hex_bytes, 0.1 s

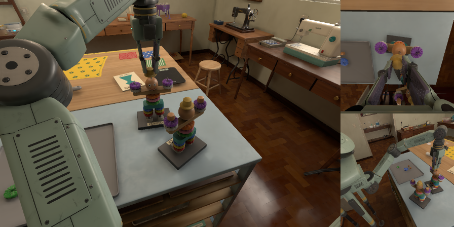R -70 231 522, 0 100 0, 95 0 32, 23. Base. Camera 1337, 0 64 77, 100 0 0

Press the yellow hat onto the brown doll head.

800800800800800800E3C800800800
